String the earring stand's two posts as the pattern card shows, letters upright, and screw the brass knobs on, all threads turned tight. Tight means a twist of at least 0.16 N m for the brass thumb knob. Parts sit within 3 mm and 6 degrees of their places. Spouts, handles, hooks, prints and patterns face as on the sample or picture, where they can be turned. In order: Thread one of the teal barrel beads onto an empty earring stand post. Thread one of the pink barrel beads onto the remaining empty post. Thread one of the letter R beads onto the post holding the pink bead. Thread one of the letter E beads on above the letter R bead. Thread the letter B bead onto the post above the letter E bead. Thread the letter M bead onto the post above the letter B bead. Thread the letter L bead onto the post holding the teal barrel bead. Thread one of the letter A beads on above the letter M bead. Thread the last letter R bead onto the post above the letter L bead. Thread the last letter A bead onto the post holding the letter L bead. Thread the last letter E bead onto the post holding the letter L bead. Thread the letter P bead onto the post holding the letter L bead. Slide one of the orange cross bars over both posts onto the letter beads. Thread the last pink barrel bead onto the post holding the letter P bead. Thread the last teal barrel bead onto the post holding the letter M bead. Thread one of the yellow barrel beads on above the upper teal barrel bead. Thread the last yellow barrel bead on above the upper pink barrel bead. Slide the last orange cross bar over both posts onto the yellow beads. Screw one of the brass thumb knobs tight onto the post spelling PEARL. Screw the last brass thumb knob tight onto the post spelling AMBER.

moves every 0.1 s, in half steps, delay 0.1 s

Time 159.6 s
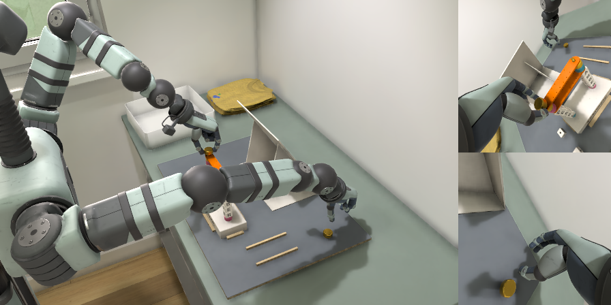C535 R558701458499600500577501564039t512513605i520565605m505565605r492534555e479632407 L476666486499600500401499489011t513478604i513444605m505463558r492466552e398582509

L498498499500608500500
L498500499500610500500
L498500499500610500500
L498498499500610500500
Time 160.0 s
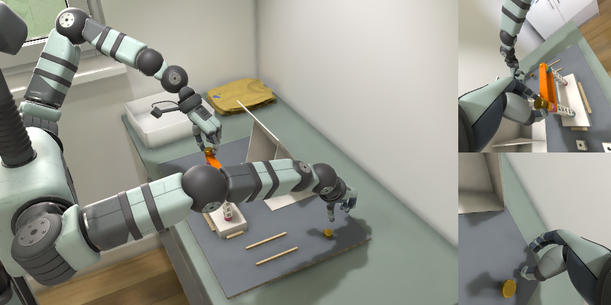C535 R558701458499600500577501564039t512513605i520565605m505565605r492534555e479632407 L476666486499600500424499566011t513477604i513443605m505463558r492465551e395591526

L498498499500610500500
L496500499498610499500
L496500499498610499500
L496500499500610500500
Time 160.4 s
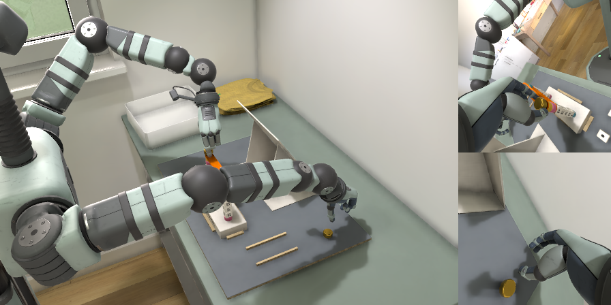C535 R558701458499600500577501564039t512513605i520565605m505565605r492534555e479632407 L476666486500600499497501600011t513477604i513443605m505463558r492465551e407596523

L496500499502608501500
L496498499502608501500
L496498499500608500500
L494500501500608500500
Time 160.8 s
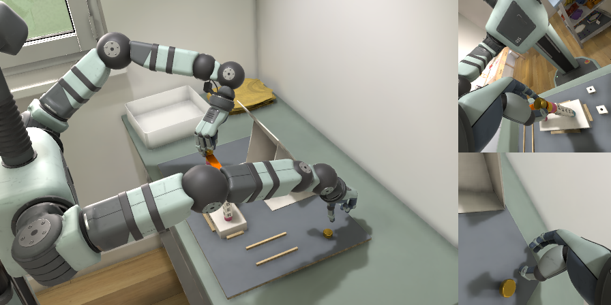C535 R558701458499600500577501564039t512513605i520565605m505565605r492534555e479632407 L476666486500600499572501570011t513477604i513443606m505463558r492465551e422603510

L494500501500604500500e536524429
L496498499500586500500
L497498500500562500500
L496500502500534500500
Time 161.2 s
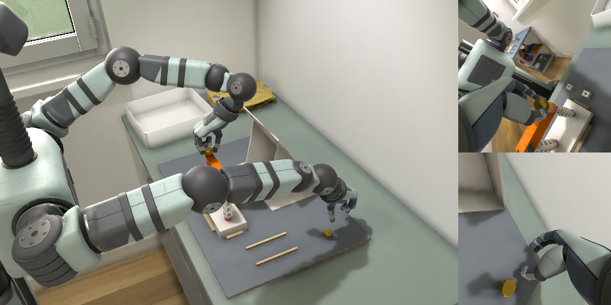C535 R558701458499600500577500564039t512513605i520565605m505565605r492534555e479632407 L476666486499600499600501507011t513477604i513443605m505463558r492465551e430607496

hold
L496498502
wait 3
Lt500499500i500503500
Lt500499500i500500501
